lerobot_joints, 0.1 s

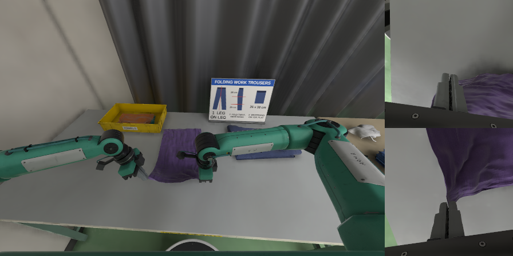R joints 80 27 -94 124 -102 88 6, 406 -47 97, -1 -1 -100, 100 1 -1, 2. L joints 75 63 -89 129 91 -70 -19, 409 204 104, -11 -32 -94, 98 11 -15, 2. Torso joints 633. Base. Head 0 42. Camera 138 1 630, 74 0 -67, 0 -100 0
{"right_j1.pos": 79.8, "right_j2.pos": 27.4, "right_j3.pos": -94.1, "right_j4.pos": 123.5, "right_j5.pos": -102.0, "right_j6.pos": 87.9, "right_j7.pos": 6.4, "right_grip.pos": 2, "left_j1.pos": 74.8, "left_j2.pos": 63.4, "left_j3.pos": -88.9, "left_j4.pos": 128.8, "left_j5.pos": 90.8, "left_j6.pos": -70.2, "left_j7.pos": -19.1, "left_grip.pos": 1, "t1.pos": 632.6, "forward.pos": 0.0, "left.pos": 0.0, "turn_left.pos": 0.0, "pan.pos": -0.1, "tilt.pos": 42.0}

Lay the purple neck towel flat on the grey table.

{"right_j1.pos": 80.1, "right_j2.pos": 27.5, "right_j3.pos": -93.8, "right_j4.pos": 122.9, "right_j5.pos": -101.4, "right_j6.pos": 88.0, "right_j7.pos": 5.6, "right_grip.pos": 4, "left_j1.pos": 75.1, "left_j2.pos": 63.3, "left_j3.pos": -88.5, "left_j4.pos": 128.5, "left_j5.pos": 91.1, "left_j6.pos": -70.4, "left_j7.pos": -19.8, "left_grip.pos": 4, "t1.pos": 632.6, "forward.pos": 0.0, "left.pos": 0.1, "turn_left.pos": 0.0, "pan.pos": -0.1, "tilt.pos": 42.0}
